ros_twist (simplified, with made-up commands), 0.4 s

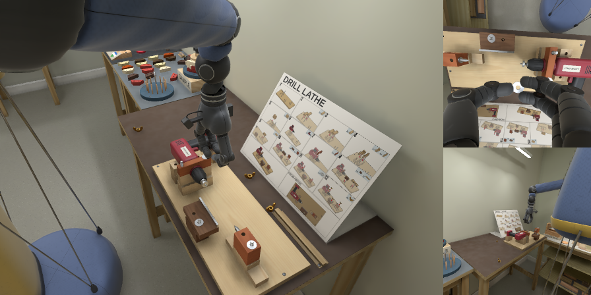R 571 -547 199, 1 -1 -100, 6 100 -1, 9, tips 0 -18 158, 15 14 160, -15 14 160. Base. Camera 244 -1098 749, 42 66 -63, 85 -53 0

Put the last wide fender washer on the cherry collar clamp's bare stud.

twist: {linear: {x: -0.094, y: 0.172, z: -0.027}, angular: {x: 0.00, y: 0.00, z: 0.00}}
gripper: {position: 0.000}
thumb: {thumb_x: 0.000, thumb_y: 0.000, thumb_z: 0.000}
index: {index_x: 0.000, index_y: 0.000, index_z: 0.000}
middle: {middle_x: 0.000, middle_y: 0.000, middle_z: 0.000}
cmd_vel: {linear: {x: 0.000, y: 0.000}, angular: {z: 0.000}}
